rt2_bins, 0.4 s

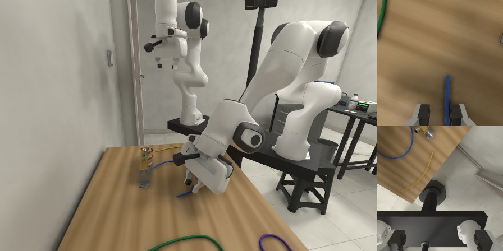R 512 -130 372, 0 0 -100, 0 -100 0, 80. L 716 194 41, 48 -15 -87, -30 -95 0, 24. Camera 1062 452 393, -73 -59 -35, -64 77 4

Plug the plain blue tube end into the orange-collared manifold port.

0 128 128 128 128 128 128 0 130 122 121 128 128 122 180
